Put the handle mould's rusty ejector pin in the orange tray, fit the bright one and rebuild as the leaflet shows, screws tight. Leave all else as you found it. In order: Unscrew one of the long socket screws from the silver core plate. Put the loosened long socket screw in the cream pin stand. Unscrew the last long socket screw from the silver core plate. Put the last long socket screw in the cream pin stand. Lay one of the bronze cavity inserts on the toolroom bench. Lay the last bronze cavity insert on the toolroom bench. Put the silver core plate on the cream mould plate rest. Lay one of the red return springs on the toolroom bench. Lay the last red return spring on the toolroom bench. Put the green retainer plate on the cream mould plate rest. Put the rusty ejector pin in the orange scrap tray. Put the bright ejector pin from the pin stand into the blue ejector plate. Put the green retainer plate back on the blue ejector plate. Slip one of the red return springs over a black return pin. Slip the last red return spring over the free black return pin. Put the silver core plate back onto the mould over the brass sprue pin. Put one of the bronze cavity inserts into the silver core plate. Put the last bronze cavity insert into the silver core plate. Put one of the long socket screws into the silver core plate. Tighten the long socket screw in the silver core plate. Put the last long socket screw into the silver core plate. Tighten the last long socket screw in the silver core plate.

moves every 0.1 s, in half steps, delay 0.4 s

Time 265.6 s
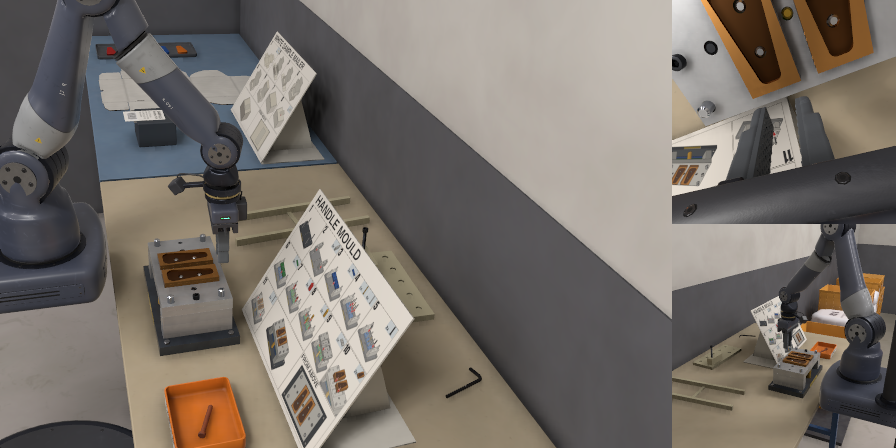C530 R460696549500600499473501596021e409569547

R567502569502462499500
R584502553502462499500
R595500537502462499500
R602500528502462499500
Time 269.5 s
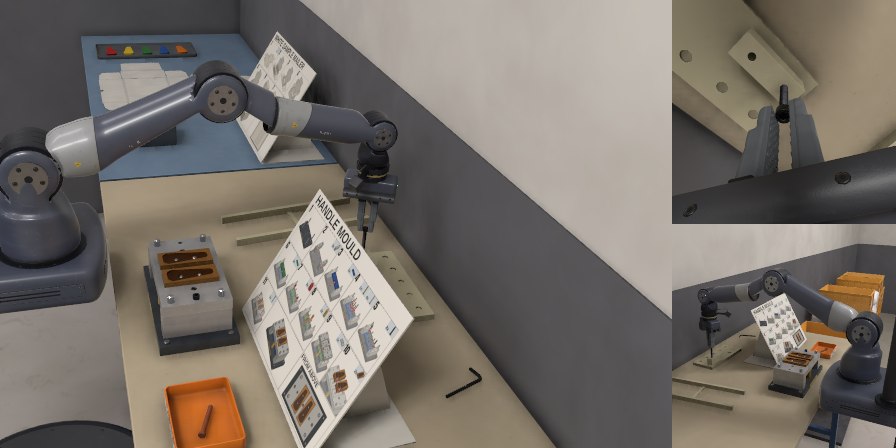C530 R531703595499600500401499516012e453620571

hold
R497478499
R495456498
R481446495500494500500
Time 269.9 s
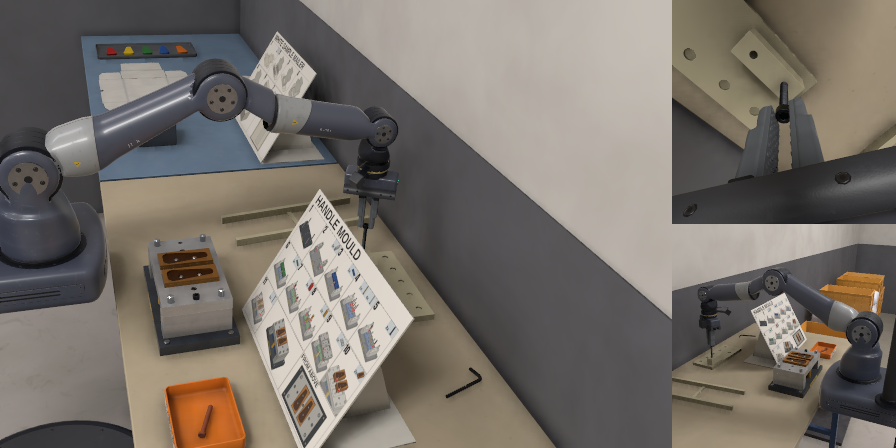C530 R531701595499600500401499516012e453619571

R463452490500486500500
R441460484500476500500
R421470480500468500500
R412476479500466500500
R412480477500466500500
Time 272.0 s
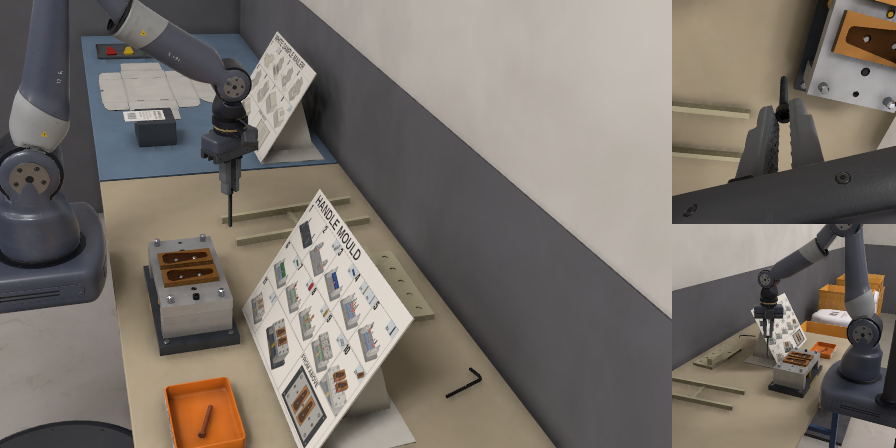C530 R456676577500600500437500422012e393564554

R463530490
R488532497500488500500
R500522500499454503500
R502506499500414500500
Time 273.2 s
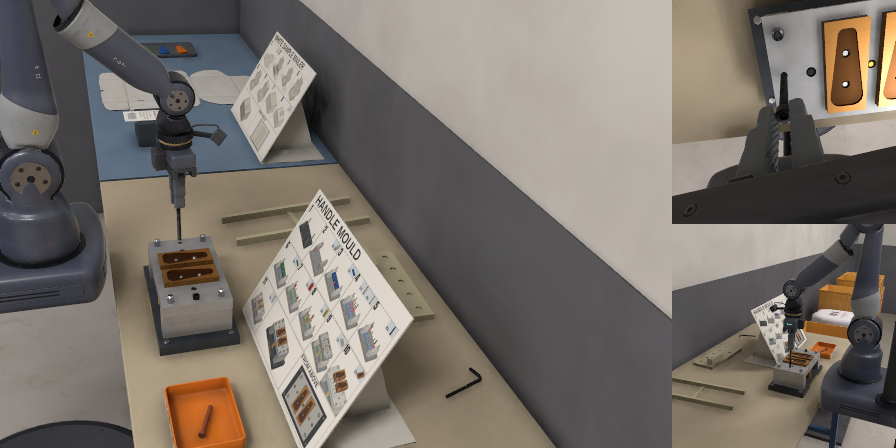C530 R433682572500600500556500417012e379561549

R499500498500392500500
R499500498500392500500
R501500497500394500500
R502498499500392500500
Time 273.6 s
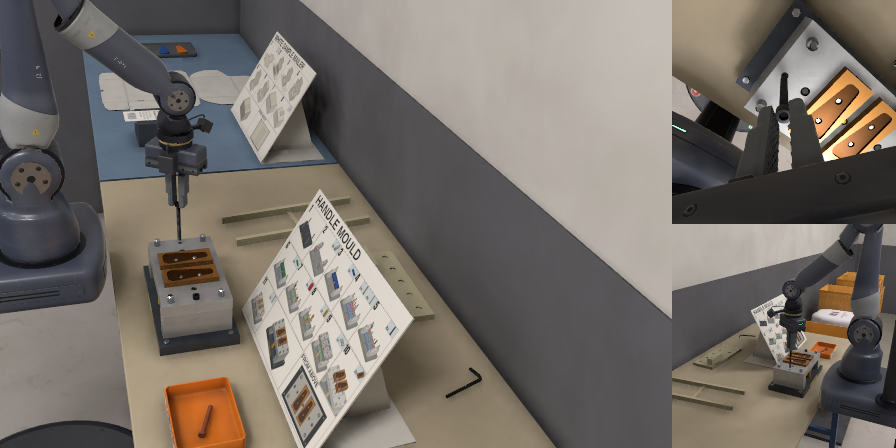C530 R433682572500600499599500483012e379561549

R500498500500392500500
R500500500500392500500
R499500498500394500500
R499500498500400500500
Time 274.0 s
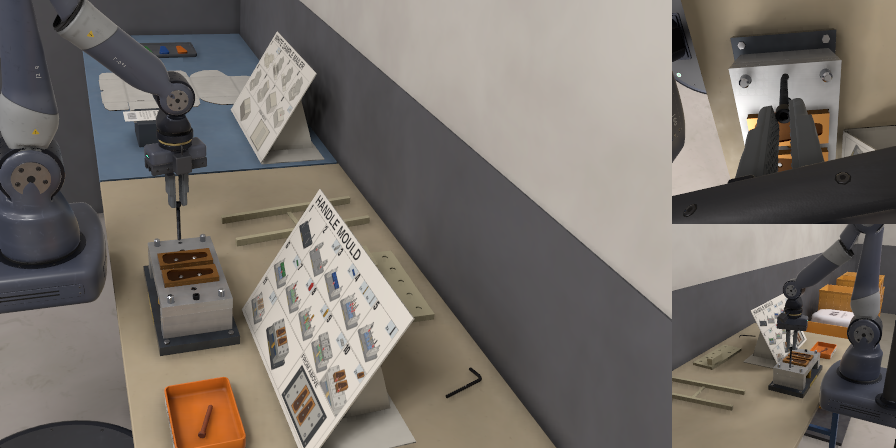C530 R433682572501600500579500561012e379561549

R499500498500438500500
R500500500500478500500
hold
hold
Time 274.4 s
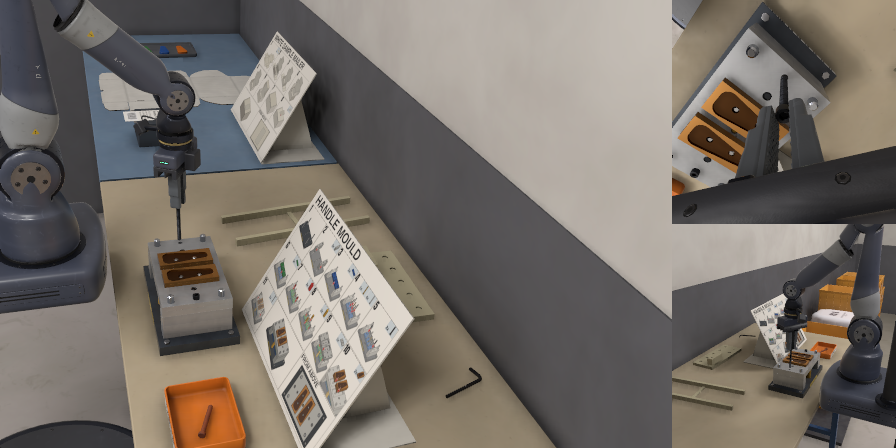C530 R433682572501600500510500599012e379561549

hold
hold
hold
R502500499
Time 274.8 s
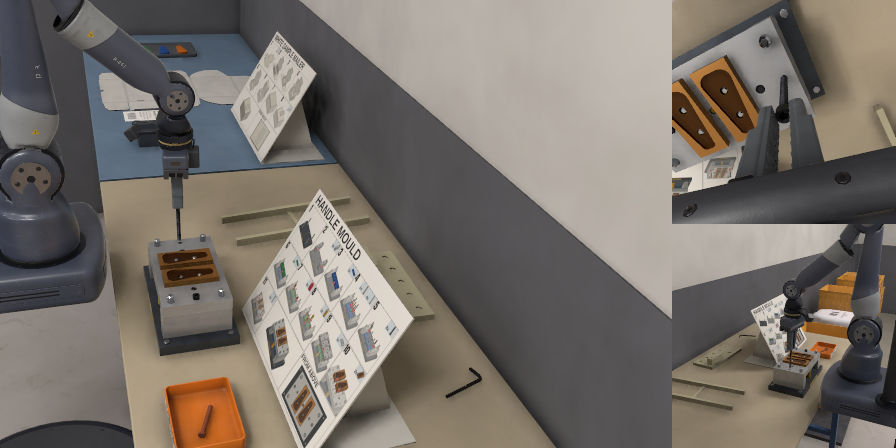C530 R433682572501600500482500598012e379561549

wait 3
R501508497
R501516497
R502518499
R500516500
R499510498
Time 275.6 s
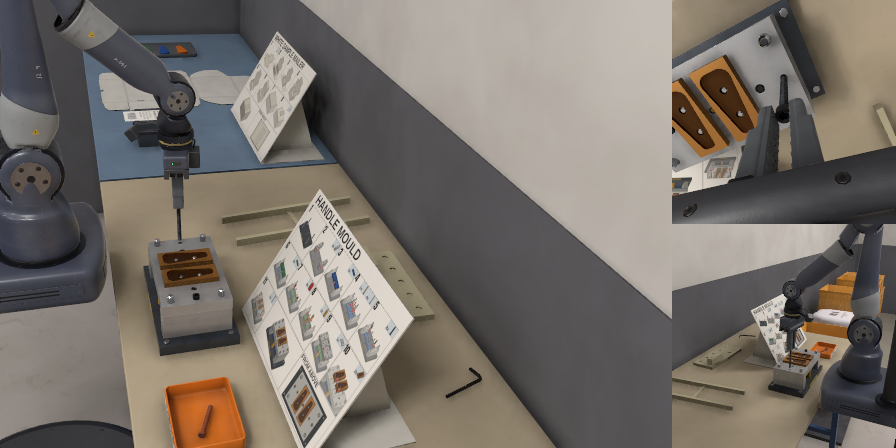C530 R433682572501600500482500598012e379561549

hold
hold
hold
R500518500
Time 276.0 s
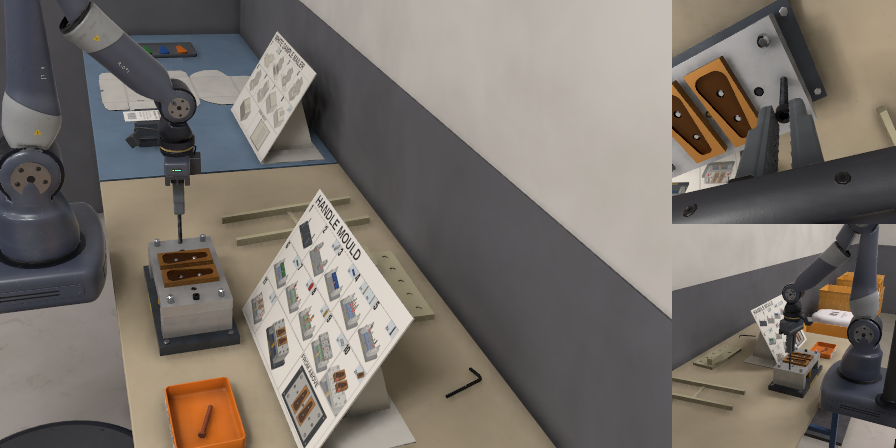C530 R434686572501600500482500598012e383562551

R500536500
R500548500
R500550500
R500546500
R499540498
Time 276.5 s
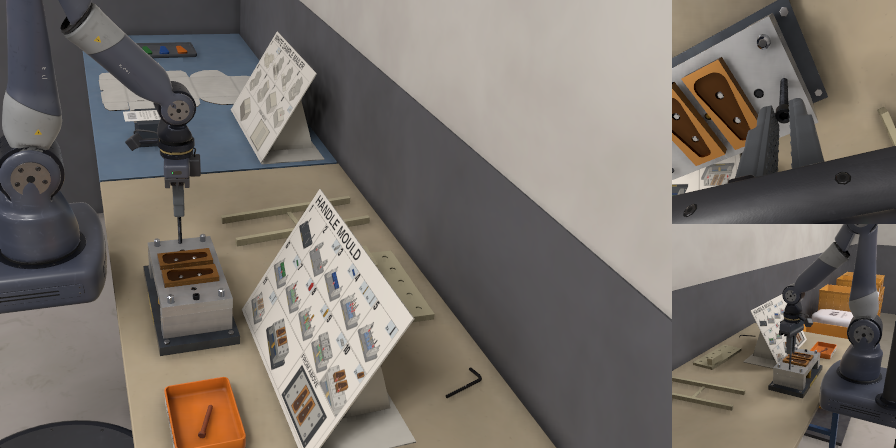C530 R433688572501600500482500598012e385562552

R499530498
R500518500
hold
R500504500
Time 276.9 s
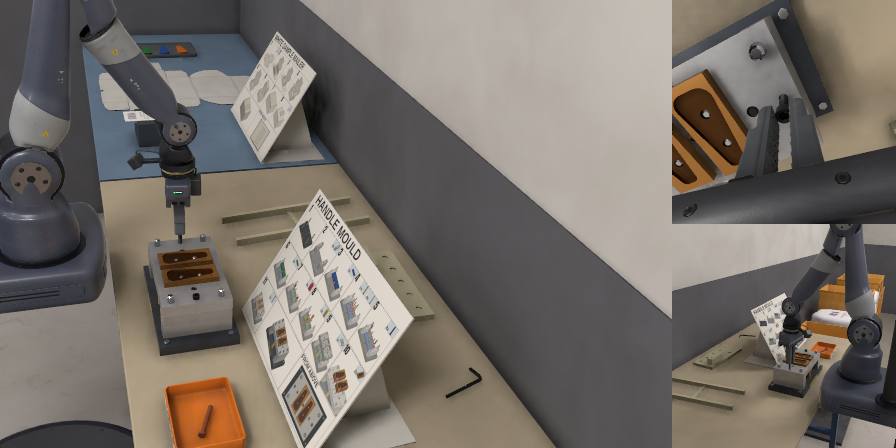C530 R433699572500600500482500598012e396565556

hold
hold
R500504500500546500500
R500504500500592500500
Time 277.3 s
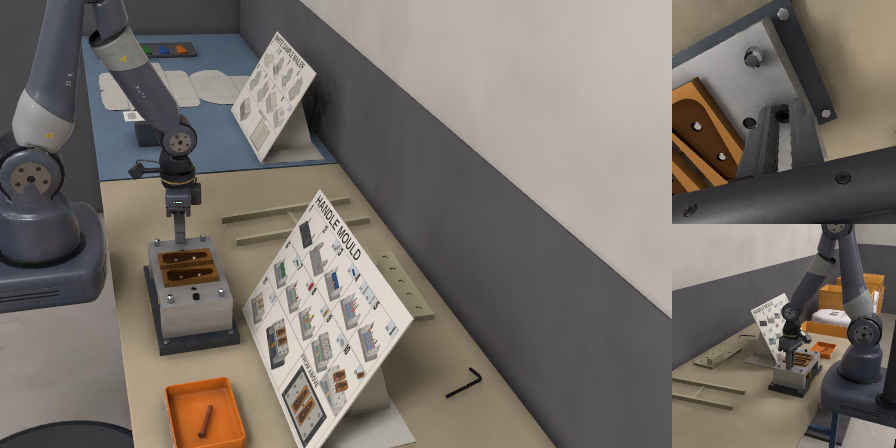C530 R433703572501600500482500598012e401567558

R500504500502608499500
R500504500502612499500
R500504500500612500500
R500504500500610500500
R500504500502612499500
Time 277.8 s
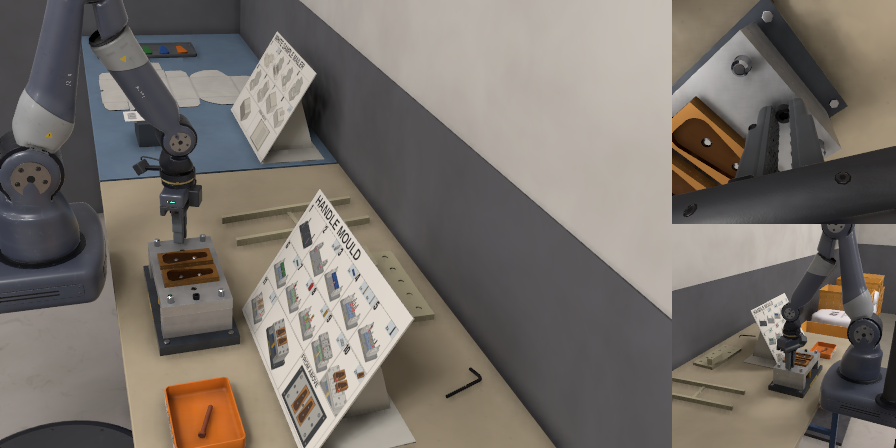C530 R433703572500600500515500599012e401567558

R500504500502612499500
R500504500500612500500
R500504500500612500500
R500504500502612499500
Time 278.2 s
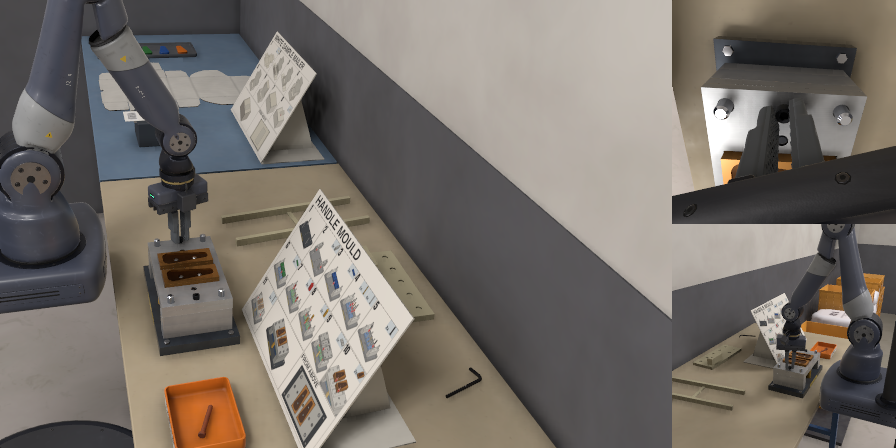C530 R433703572501600500589500546012e401567558

R500504500502610499500
R502504499502610499500
R502504499502612499500
R502504499502610499500
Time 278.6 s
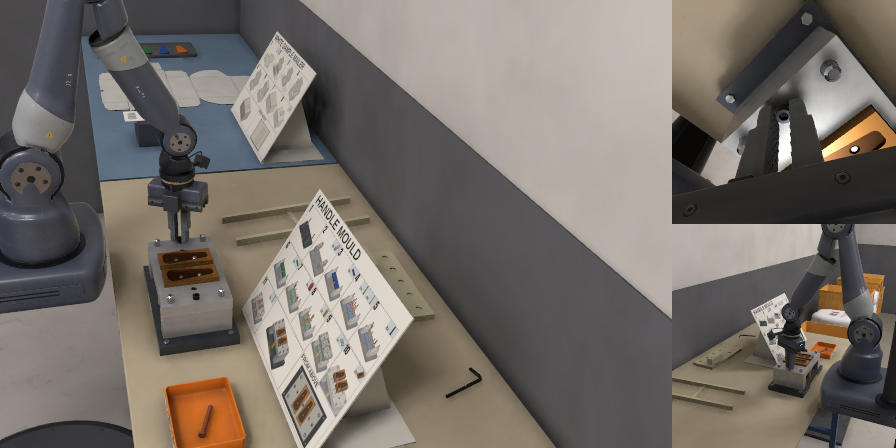C530 R433703572501600499597499474012e401567558

R502504499500612500500
R502504499500612500500
R502504499502610499500
R502504499502610499500
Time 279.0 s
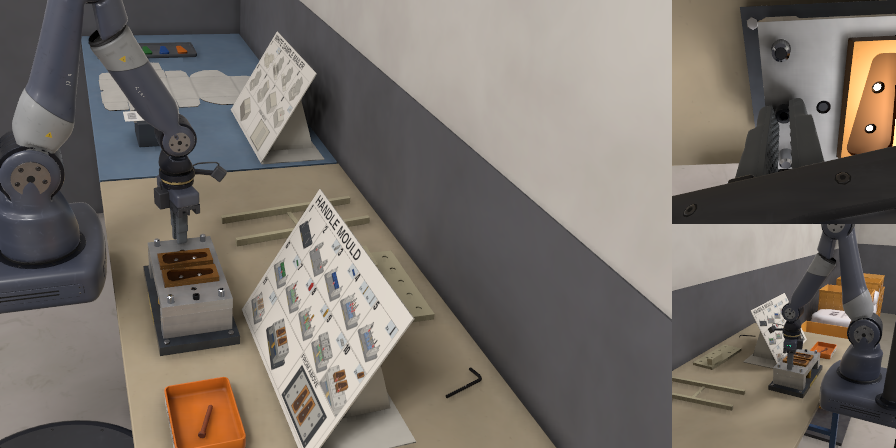C530 R433703572501600500546499411012e401567558

R502504499502610499500
R502504499502612499500
R502504499499612498500
R502504499499610498500
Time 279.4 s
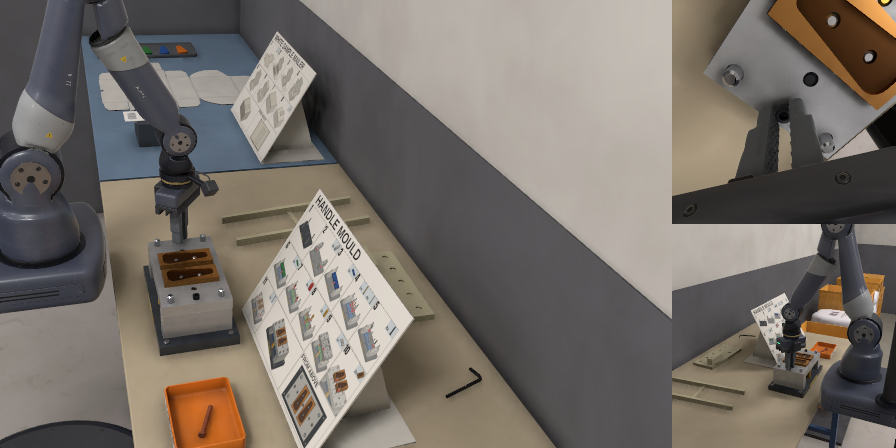C530 R433703572500600500465500406012e401567558

R502504499502610499500
R502504499502612499500
R502504499502612499500
R502504499500610500500
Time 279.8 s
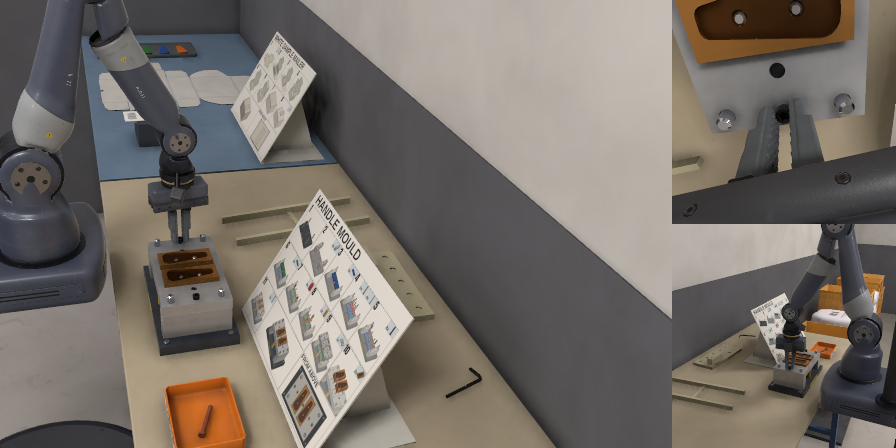C530 R433703572500600499407500464012e401567558

R502504499500596500514
R500504500499520498505
R499502498500436500500
R499498498500398500500
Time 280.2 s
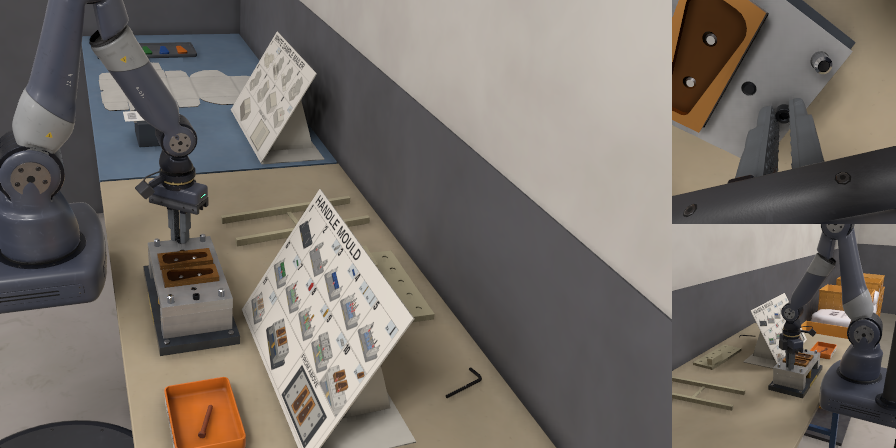C530 R433703572500600500410500544012e401567558

R501498497500390500500
R500498500500390500500
R500500500500390500500
R499500498500388500500
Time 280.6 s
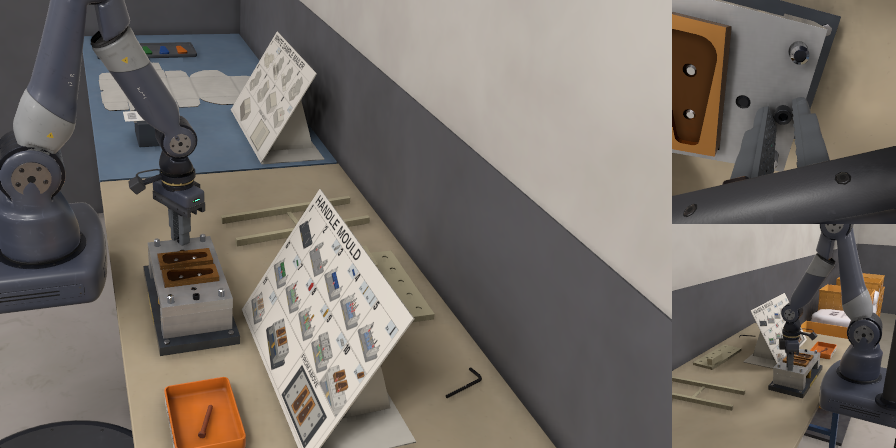C530 R433704572500600500413501549017e402567559

R499500498498390501500
R499498498498390501500
R500498500500388500500
R499498498500390500500
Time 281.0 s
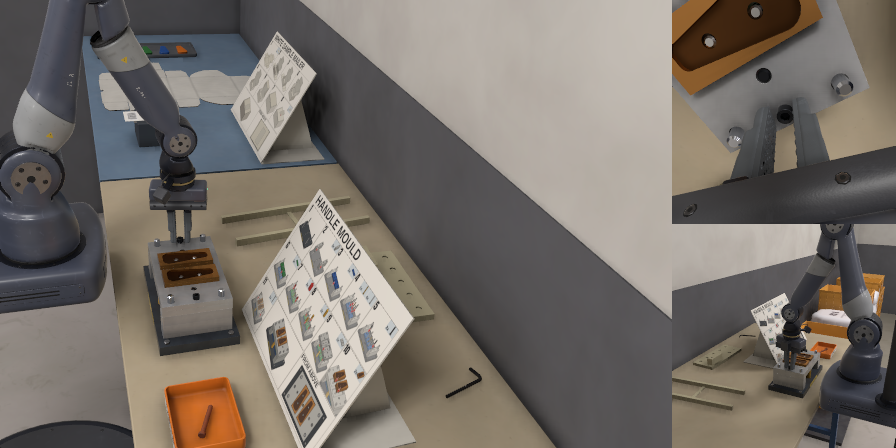C530 R434704572501600500402501478017e402567559

R499500498500390500500
R499500498500390500500
R500500500498390501500
R500498500498390501500
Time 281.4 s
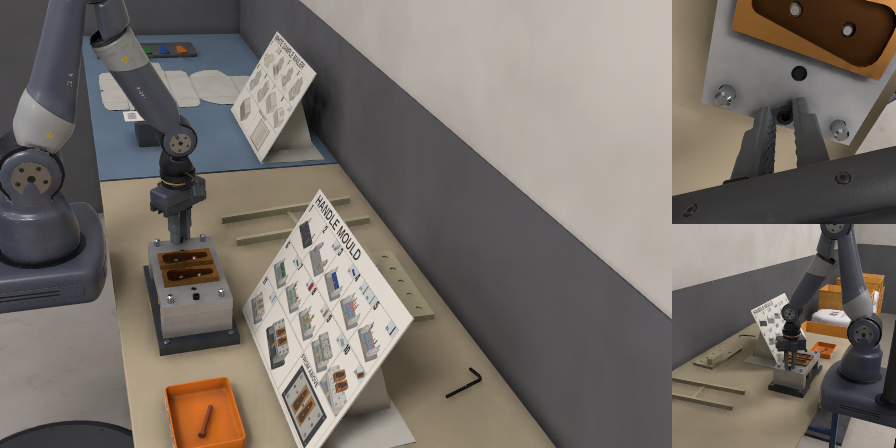C530 R434703572501600500451500413017e401567559

R499498498500390500500
R499500498500390500500
R499500498500390500500
R500500500498390501500
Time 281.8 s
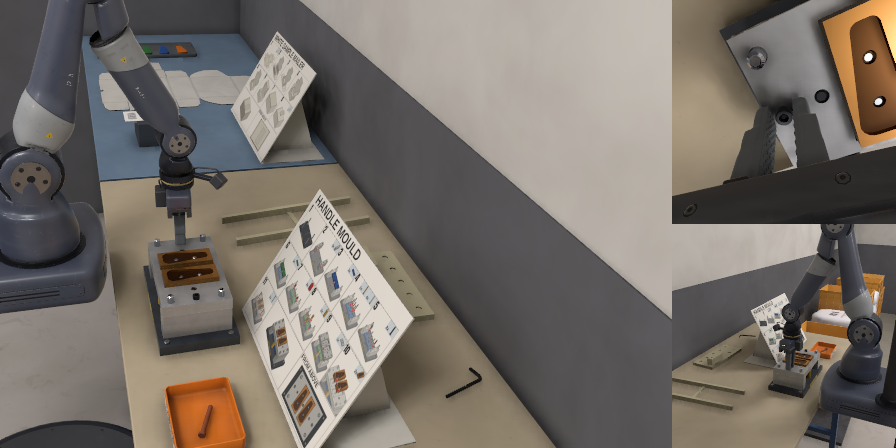C530 R433703572501600500532499405017e401567559

R500498500498390501500
R500498500500390500500
R501500497500390500500
R499500498500390500500
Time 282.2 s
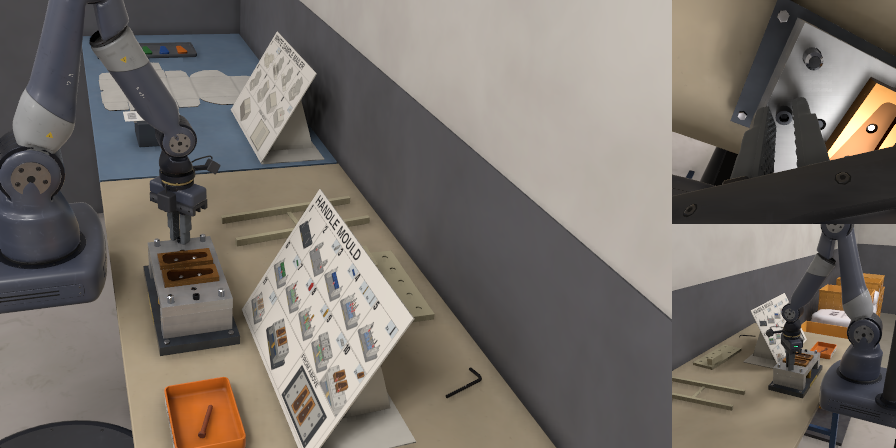C530 R433703572501600500592499460017e401567558

R499498498500390500500
R499498498500390500500
R499500498500390500500
R500500500500390500500
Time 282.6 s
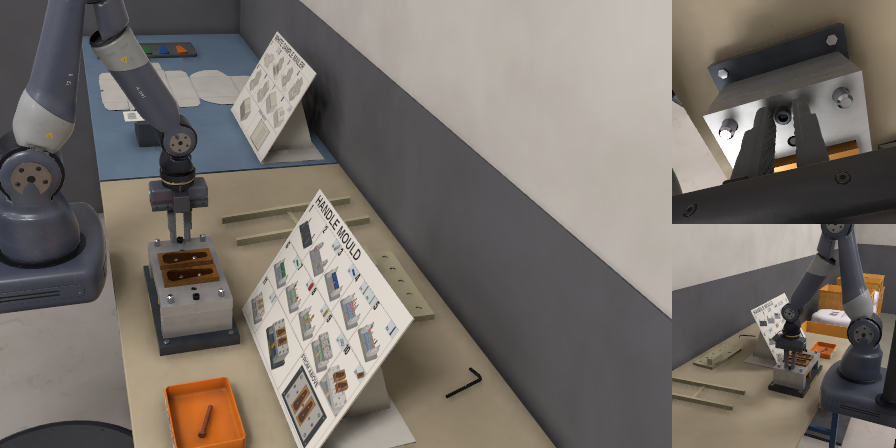C530 R433703572501600500591500542017e401567558

R500500500500398500500
R500498500500438500500
R499498498500478500500
hold
